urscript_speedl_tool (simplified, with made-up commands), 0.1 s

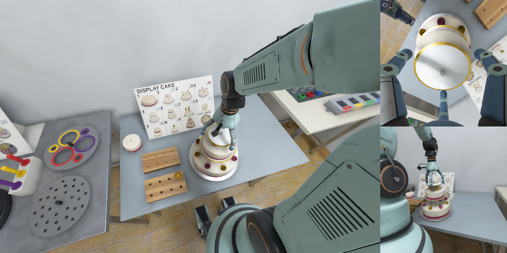R 128 503 315, 0 100 -1, -45 1 89, 132, tips 0 -74 147, 64 36 147, -64 37 147. Base. Camera 746, 0 82 57, 100 0 0

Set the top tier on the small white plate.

speedl(in_tool([0.000, 0.000, -0.050, 0.00, 0.00, 0.00]), a=5)
rq_move(18)
set_thumb([0.000, 0.000, 0.000])
set_index([0.000, 0.000, 0.000])
set_middle([0.000, 0.000, 0.000])
set_base([0.000, 0.000, 0.00])
